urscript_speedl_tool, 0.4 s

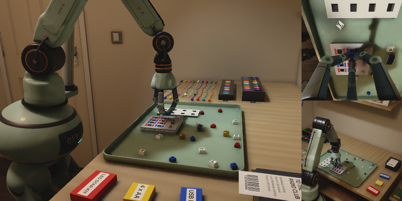R 40 298 905, 0 100 0, 67 0 -75, 8, tips 0 -14 146, 13 7 146, -6 4 143. Base. Camera 352, -1 27 96, 100 4 0

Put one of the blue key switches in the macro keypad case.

speedl(in_tool([-0.002, 0.004, 0.036, 0.00, 0.00, 0.00]), a=5)
rq_move(255)
set_thumb([0.000, 0.000, 0.000])
set_index([0.000, 0.000, 0.000])
set_middle([0.000, 0.000, 0.000])
set_base([0.000, 0.000, 0.000])
